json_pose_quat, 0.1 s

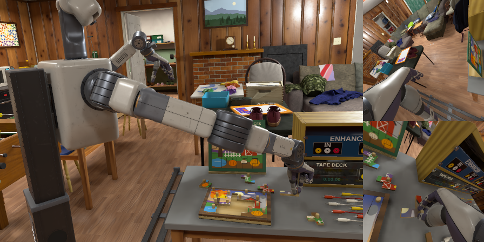R 658 -417 67, 0 -1 -100, 97 23 0, 2, tips 15 38 125, 24 56 126, 6 55 126, -10 43 57, -22 41 52. L 551 295 447, 0 0 -100, -100 0 0, 96, tips 15 12 123, 21 -106 124, 4 -106 125, -13 -107 122, -28 -104 102. Base. Camera -242 -1014 611, 55 80 -25, 82 -57 -6
{"right": {"position": [0.658, -0.417, 0.067], "rotation": [0.004, 0.622, 0.783, -0.003], "gripper": 0.002, "thumb": [0.015, 0.038, 0.125], "index": [0.024, 0.056, 0.126], "middle": [0.006, 0.055, 0.126], "ring": [-0.010, 0.043, 0.057], "little": [-0.022, 0.041, 0.052]}, "left": {"position": [0.551, 0.295, 0.447], "rotation": [0.000, 0.707, -0.707, 0.000], "gripper": 0.096, "thumb": [0.015, 0.012, 0.123], "index": [0.021, -0.106, 0.124], "middle": [0.004, -0.106, 0.125], "ring": [-0.013, -0.107, 0.122], "little": [-0.028, -0.104, 0.102]}, "base": [0.000, 0.000, 0.000]}

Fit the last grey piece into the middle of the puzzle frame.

{"right": {"position": [0.639, -0.400, 0.066], "rotation": [0.003, 0.681, 0.732, -0.003], "gripper": 0.000, "thumb": [0.016, 0.049, 0.122], "index": [0.023, 0.051, 0.124], "middle": [0.006, 0.050, 0.123], "little": [-0.021, 0.041, 0.053]}, "left": {"position": [0.551, 0.296, 0.446]}}
